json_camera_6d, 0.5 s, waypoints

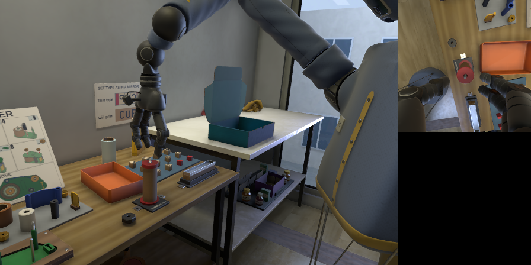R -146 39 824, -5 97 24, -64 -22 74, 64, tips 0 -44 176, 15 42 178, -15 43 178. Camera 438, 5 -97 -25
{"arm": {"position": [-0.146, 0.039, 0.824], "rotation": [-0.768, 0.121, -0.628, -0.638, -0.215, 0.739], "gripper": 0.064, "thumb": [0.000, -0.044, 0.176], "index": [0.015, 0.042, 0.178], "middle": [-0.015, 0.043, 0.178]}}

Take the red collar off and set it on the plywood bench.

{"arm": {"position": [-0.147, 0.069, 0.832], "rotation": [-0.768, 0.122, -0.629, -0.639, -0.216, 0.739], "gripper": 0.065, "thumb": [0.000, -0.045, 0.176], "index": [0.015, 0.043, 0.178], "middle": [-0.015, 0.042, 0.178]}}
